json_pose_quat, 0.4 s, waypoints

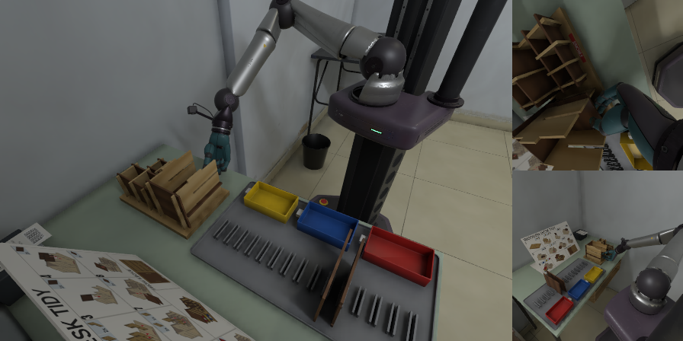R 564 -187 63, 74 63 -24, -6 -29 -96, 13, tips 15 34 124, 23 62 125, 6 62 125, -10 40 66, -21 39 59. Base. Camera 767 361 558, -44 -61 -66, -79 61 -5
{"arm": {"position": [0.564, -0.187, 0.063], "rotation": [0.535, -0.741, 0.264, -0.308], "gripper": 0.013, "thumb": [0.015, 0.034, 0.124], "index": [0.023, 0.062, 0.125], "middle": [0.006, 0.062, 0.125], "ring": [-0.010, 0.040, 0.066], "little": [-0.021, 0.039, 0.059]}, "base": [0.000, 0.000, 0.000]}

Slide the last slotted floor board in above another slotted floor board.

{"arm": {"position": [0.510, -0.170, 0.065], "rotation": [0.473, -0.802, 0.231, -0.282], "gripper": 0.014, "thumb": [0.015, 0.032, 0.125], "index": [0.023, 0.061, 0.125]}}
